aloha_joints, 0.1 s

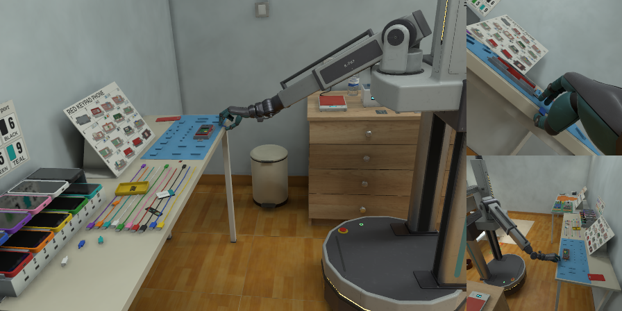R joints 32 59 190 114 -40 -128, 752 -273 787, 69 5 -72, 72 7 69, 26, tips 15 27 122, 24 68 123, 7 68 123, -8 31 78, -18 33 70. Torso joints 701. Base. Camera 505 1479 1405, 11 -91 -40, -99 -9 -7
[0.562, 1.028, 0.190, 1.998, -0.706, -2.241, 0.28, 0.015, 0.027, 0.122, 0.024, 0.068, 0.123, 0.007, 0.068, 0.123, -0.008, 0.031, 0.078, -0.018, 0.033, 0.070, 0.701, 0.000, 0.000, 0.000]

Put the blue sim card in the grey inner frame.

[0.561, 1.034, 0.188, 1.992, -0.702, -2.233, 0.28, 0.015, 0.027, 0.122, 0.024, 0.068, 0.123, 0.007, 0.068, 0.123, -0.008, 0.031, 0.078, -0.018, 0.032, 0.071, 0.701, 0.000, 0.000, 0.000]
